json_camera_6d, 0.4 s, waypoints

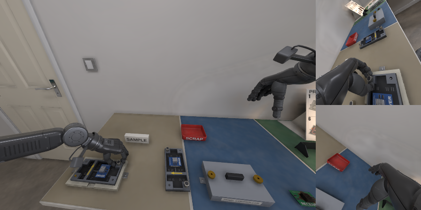R 371 1 382, 1 88 48, 10 -48 87, 96, tips 15 -12 123, 21 106 124, 4 106 125, -13 107 122, -28 104 102. L -180 259 485, 1 88 48, -94 18 -31, 20, tips 15 -29 124, 24 -64 125, 6 -64 125, -10 -40 65, -22 -39 60. Base. Camera 500, -1 -88 -48
{"right": {"position": [0.371, 0.001, 0.382], "rotation": [-0.995, -0.034, 0.091, 0.096, -0.477, 0.873], "gripper": 0.096, "thumb": [0.015, -0.012, 0.123], "index": [0.021, 0.106, 0.124], "middle": [0.004, 0.106, 0.125], "ring": [-0.013, 0.107, 0.122], "little": [-0.028, 0.104, 0.102]}, "left": {"position": [-0.180, 0.259, 0.485], "rotation": [0.353, 0.448, -0.821, -0.936, 0.177, -0.305], "gripper": 0.020, "thumb": [0.015, -0.029, 0.124], "index": [0.024, -0.064, 0.125], "middle": [0.006, -0.064, 0.125], "ring": [-0.010, -0.040, 0.065], "little": [-0.022, -0.039, 0.060]}, "base": [0.000, 0.000, 0.000]}

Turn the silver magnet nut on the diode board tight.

{"right": {"position": [0.372, 0.001, 0.382], "rotation": [-0.995, -0.034, 0.091, 0.096, -0.478, 0.873], "gripper": 0.096, "thumb": [0.015, -0.012, 0.123], "index": [0.021, 0.106, 0.124], "middle": [0.004, 0.106, 0.125], "ring": [-0.013, 0.107, 0.122], "little": [-0.028, 0.104, 0.102]}, "left": {"position": [-0.179, 0.259, 0.484], "rotation": [0.799, 0.278, -0.534, -0.601, 0.391, -0.697], "gripper": 0.020, "thumb": [0.015, -0.029, 0.124], "index": [0.024, -0.063, 0.125], "middle": [0.006, -0.064, 0.125], "ring": [-0.010, -0.041, 0.066], "little": [-0.021, -0.039, 0.060]}, "base": [0.000, 0.000, 0.000]}
